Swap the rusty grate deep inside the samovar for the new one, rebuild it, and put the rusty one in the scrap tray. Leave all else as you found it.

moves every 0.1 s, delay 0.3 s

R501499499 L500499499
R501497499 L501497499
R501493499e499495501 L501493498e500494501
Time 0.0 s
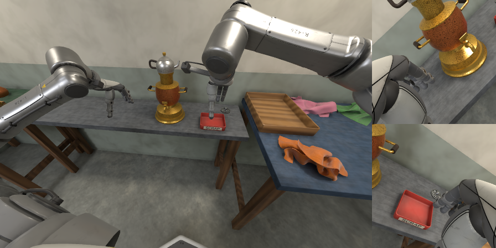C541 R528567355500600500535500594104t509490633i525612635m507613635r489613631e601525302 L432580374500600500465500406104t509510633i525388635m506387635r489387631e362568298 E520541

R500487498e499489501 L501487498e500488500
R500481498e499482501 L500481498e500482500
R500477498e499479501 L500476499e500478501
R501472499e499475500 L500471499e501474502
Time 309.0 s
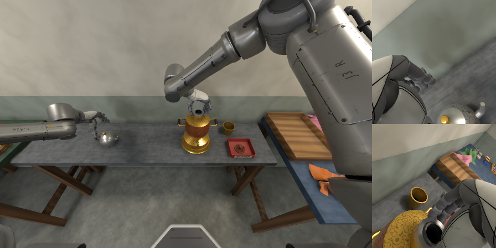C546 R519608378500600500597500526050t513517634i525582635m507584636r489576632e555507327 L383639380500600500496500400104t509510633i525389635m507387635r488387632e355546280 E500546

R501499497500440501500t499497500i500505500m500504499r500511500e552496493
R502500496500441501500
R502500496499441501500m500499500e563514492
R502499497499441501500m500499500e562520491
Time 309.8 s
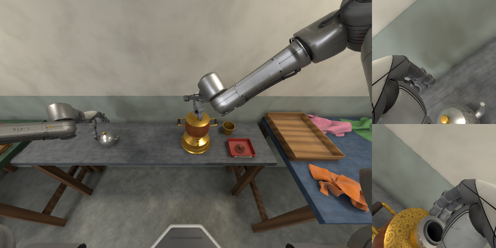C546 R519608377502600499481501598064t512511634i525591635m507591635r489591632e590506321 L383638380500600500495500400104t509510633i525389635m507387635r488387632e355546280 E500546

R502498501499441501500
R502497501499441501500e468512517
R502497500499441500500e481533522
R504500499499445500500e489546523
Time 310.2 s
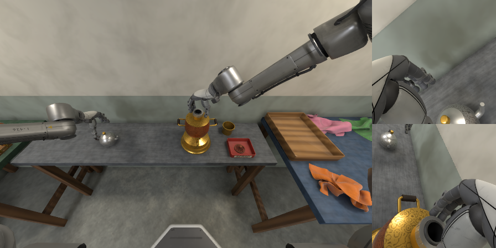C546 R519608377501600501409500542063t512511634i524590635m507590635r489591632e587501320 L383638380500600500496500400104t509510633i525389635m506387635r488387632e355546280 E500546

R505501500499465499500e492536517
R503500499499486500500
R500498498499497500500
hold
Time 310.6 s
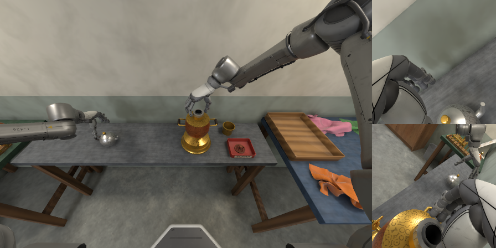C546 R520608377500600501406500465063t512511634i524590635m507590635r489591632e583514327 L383638380500600500496500400104t509510633i525389635m507387635r488387632e355546280 E500546

R501499499
Rt500502500i500498500m500498500r500498500
Rt501505500i500495500m500495500r500495500
R501499499e500506502
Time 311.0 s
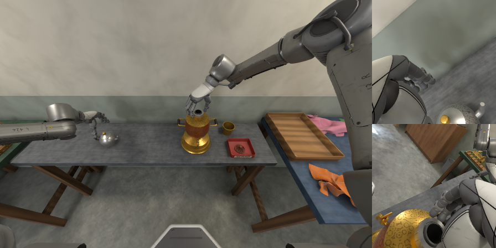C546 R520608377500600500409500460063t512511634i524590635m507590635r489591632e582515328 L383639380500600500496500400104t509510633i525389635m507387635r488387632e355546280 E500546

Rt501505500i500495500m500495500r500495500e501507502
Rt501504500i500495500m500495500r500495500
Rt501504500i500495500m500495500r500494500
Rt501504500i501500500m500501500r500494500
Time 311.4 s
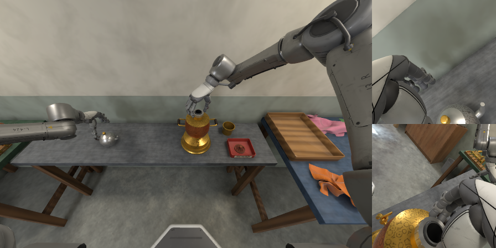C546 R520608377500600500408500460054t513516634i524585635m506586635r489586632e583516328 L383639380500600500496500400104t509510633i525389635m507387635r488387632e355546280 E500546

Rt500503500i500498500m500499500
Rt501511498i500493499m500496499
Rt501519497i499487498m500492499
R501499499500503500500t501522495i499486497m500492498
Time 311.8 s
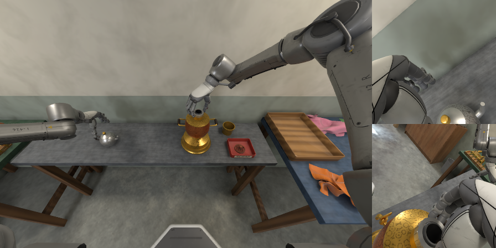C546 R520608377500600500408500460050t513518634i525583636m506584636r489580632e583516328 L383638380500600500496500400104t509510633i525389635m507387635r488387632e355546280 E500546

R501500498501523500500t501522495i499485497m500490498e520498494
R502500498501545500500t502522495i498485497r500498500
R502500498501557501500t502522495
R501500498500559501500t501522495
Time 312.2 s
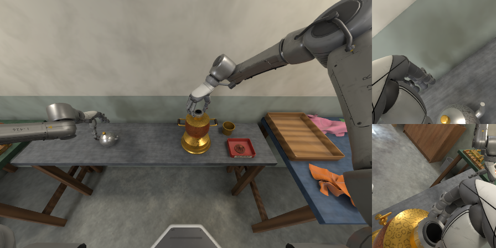C546 R520608377500600500407500464046t514520634i525582635m507583635r489578632e584516328 L383639380500600500495500400104t509510633i525389635m507387635r488387632e355546280 E500546

R500500498500559500500t501522495
R500500498500560500500t501522495
R499499499501560500500t501522495
R499499499501560500500t501522495e469486502
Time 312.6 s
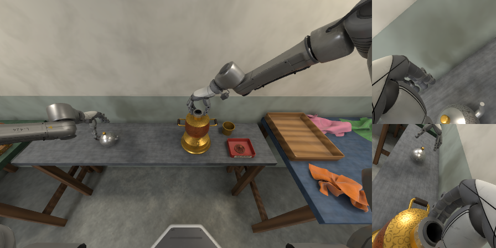C546 R519609377500600500408500540046t514521634i525582635m506583635r489576632e594508321 L383638380500600500496500400104t509510633i525389635m506387635r488387632e354546280 E500546

R500499500501559500500t502523495e476503509
R501500499500559499500t502524495m500493498e481519516
R501500499500559499500t502524495e470519517
R501500499500559499500t502524495
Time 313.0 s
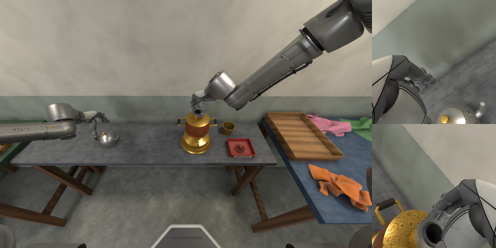C546 R519608377499600500479500598046t513519634i525581635m506582635r489576632e584499320 L383639380500600500496500400104t509510633i525389635m507387635r488387632e355546280 E500546

R500500499500559498500t502524495
R500500499500559498500t502524495e444509509
R501500500500559499500t502524495
R502500500500555499500t502523495
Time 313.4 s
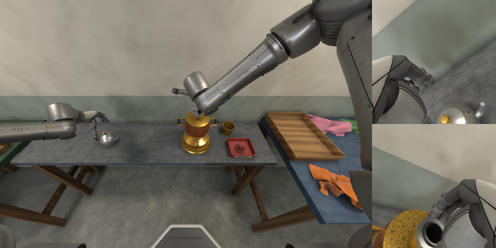C546 R519608378499600500550501587046t514520634i525581635m506582635r489576632e575503324 L383638380500600500496500400104t509510633i525389635m506387635r488387632e355546280 E500546

R502500499500536499500t502524495
R502500499500515499500t502524495
Rt501524495
Rt501524495
